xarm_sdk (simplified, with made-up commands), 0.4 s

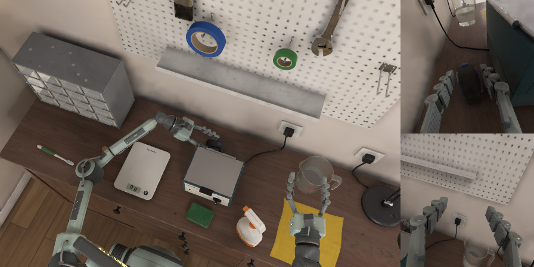R 550 -408 439, 97 21 -9, 21 -98 -1, 78. L 720 -64 59, 6 -90 -43, -100 -7 0, 52. Camera 142 -235 1442, 39 15 -91, 36 -93 0
right.set_servo_cartesian([549.8, -408.4, 439.3, -176.1, -84.9, 8.3])
right.set_gripper_position(573)
left.set_servo_cartesian([720.4, -63.7, 59.0, 179.8, -64.4, -85.7])
left.set_gripper_position(382)

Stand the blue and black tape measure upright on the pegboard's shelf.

right.set_servo_cartesian([549.8, -408.2, 439.4, -176.4, -84.9, 8.6])
left.set_servo_cartesian([720.3, -68.0, 44.6, 179.8, -64.4, -85.7])
left.set_gripper_position(118)
